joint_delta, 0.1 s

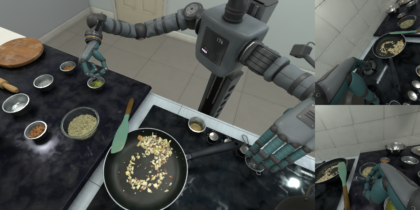R joints 60 38 -25 77 86 -74 22, 562 -140 139, -10 72 -69, 98 20 7, 0, tips 18 36 106, 19 53 108, 6 44 67, -10 41 61, -21 40 55. L joints 121 86 -70 103 93 -104 17, 350 386 246, 0 0 -100, -100 0 0, 96, tips 15 12 123, 21 -106 124, 4 -106 125, -13 -107 122, -28 -104 102. Torso joints 675. Camera 676 376 628, -36 -47 -80, -82 57 3

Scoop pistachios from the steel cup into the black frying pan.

R450519539524517541554501t500503499i500498498m500500500r500500500l501499500
